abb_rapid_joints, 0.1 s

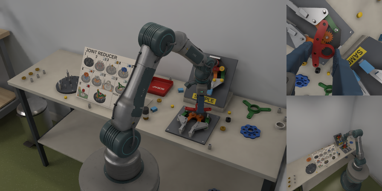R joints 6 26 107 6 42 45, 564 -33 939, 8 7 -99, 81 57 11, 60. Torso joints 143. Base. Camera -538 -680 1911, 59 56 -59, 66 -75 -5
MoveAbsJ [5.5,26.0,107.4,6.5,42.3,44.5], vmax, fine, tool0;
g_MoveTo 60.1;
Set_torso [143.4];
Set_base [0.0,0.0,0.0];

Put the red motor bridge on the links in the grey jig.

MoveAbsJ [5.4,26.6,106.5,4.2,41.3,61.7], vmax, fine, tool0;
g_MoveTo 53.8;
Set_base [0.0,0.3,0.0];
